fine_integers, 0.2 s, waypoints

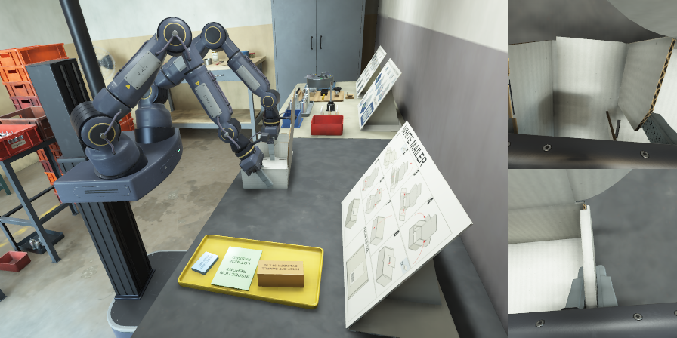R 534 -82 29, 52 -4 -86, -8 -100 0, 9. L 541 185 19, 0 -5 -100, -9 -99 5, 110. Base. Camera 609 -971 541, -12 88 -46, 99 9 -9
53364,-8242,2917,30047,-1289,8376,925,54135,18532,1916,30882,-1398,74,11000,0,0,0

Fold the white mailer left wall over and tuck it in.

53714,-8217,2131,29982,-1259,8681,787,54107,18178,1323,30886,-1395,80,11000,1,4,1
